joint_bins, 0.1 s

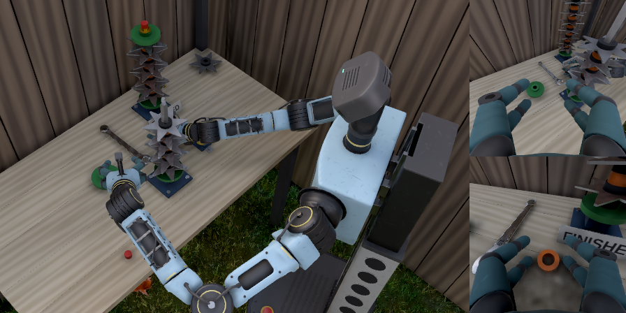R joints 38 12 -49 69 -12 -46 148, 691 -94 30, 86 1 -50, 2 -100 0, 51, tips 19 -34 131, 19 33 131, -19 33 131, -19 -33 131. L joints 52 61 -42 95 103 -52 56, 603 218 260, 54 -68 -50, -78 -62 0, 53, tips 19 35 131, 19 -35 131, -19 -35 131, -19 35 131. Torso joints 589. Base. Camera 20 885 1429, 22 -57 -79, -90 -43 5

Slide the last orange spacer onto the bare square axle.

128 128 128 128 128 128 128 101 128 133 128 128 124 128 128 124 128 128 132 128 128 128 128 128 128 128 128 122 128 128 128 128 128 128 128 128 128 128 128 128 128 128 128 128
